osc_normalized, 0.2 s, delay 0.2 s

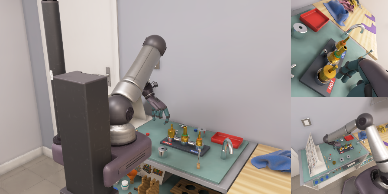R 542 126 138, -1 0 -100, 0 -100 0, 60, tips 15 9 124, 24 84 125, 6 84 126, -10 40 66, -21 39 59. Base. Camera -608 -609 724, 77 56 -32, 58 -81 -1

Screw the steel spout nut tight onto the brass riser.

[-0.033, 0.100, -0.059, -0.005, 0.006, 0.431, -0.26, 0.000, 0.000, 0.000, 0.000, 0.000, 0.000, 0.000, 0.000, 0.000, 0.000, 0.000, 0.000, 0.000, 0.000, 0.000, 0.000, 0.000, 0.000]
